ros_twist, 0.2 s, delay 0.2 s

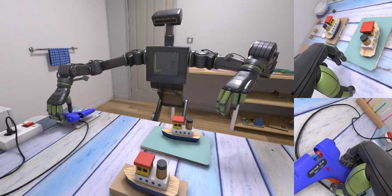R 610 -358 47, -2 -1 -100, 97 24 -2, 40, tips 18 10 124, 22 64 125, 3 66 126, -13 68 122, -27 66 109. L 512 332 153, 1 0 -100, -77 64 -1, 58, tips 15 -10 125, 24 -84 126, 6 -83 126, -10 -41 66, -21 -39 60. Base. Camera 1061 222 370, -88 -32 -34, -34 94 0

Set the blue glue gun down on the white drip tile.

right_twist: {linear: {x: -0.003, y: -0.002, z: -0.015}, angular: {x: 0.00, y: 0.00, z: 0.00}}
right_gripper: {position: 0.025}
right_thumb: {thumb_x: 0.000, thumb_y: 0.000, thumb_z: 0.000}
right_index: {index_x: 0.000, index_y: 0.000, index_z: 0.000}
right_middle: {middle_x: 0.000, middle_y: 0.000, middle_z: 0.000}
right_ring: {ring_x: 0.000, ring_y: 0.000, ring_z: 0.000}
right_little: {little_x: 0.000, little_y: 0.000, little_z: 0.000}
left_twist: {linear: {x: 0.000, y: 0.000, z: 0.000}, angular: {x: 0.00, y: 0.00, z: 0.00}}
left_gripper: {position: 0.058}
left_thumb: {thumb_x: 0.000, thumb_y: 0.000, thumb_z: 0.000}
left_index: {index_x: 0.000, index_y: 0.000, index_z: 0.000}
left_middle: {middle_x: 0.000, middle_y: 0.000, middle_z: 0.000}
left_ring: {ring_x: 0.000, ring_y: 0.000, ring_z: 0.000}
left_little: {little_x: 0.000, little_y: 0.000, little_z: 0.000}
cmd_vel: {linear: {x: 0.000, y: 0.000}, angular: {z: 0.00}}
